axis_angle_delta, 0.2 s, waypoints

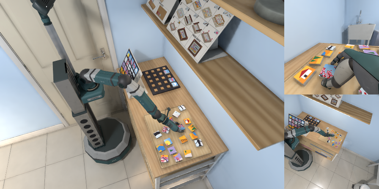R 623 -515 21, 73 1 -68, 1 -100 0, 37, tips 15 11 124, 15 82 125, 6 44 74. Base. Camera 162 -1058 1227, 19 62 -76, 93 -36 -6

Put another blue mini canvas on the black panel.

position: 0.0 0.0 0.0; gripper: 3.3; thumb: 0.0 0.5 0.0; index: 0.0 -0.5 0.0; middle: 0.0 0.0 0.0
base: 0.0 0.0 0.0
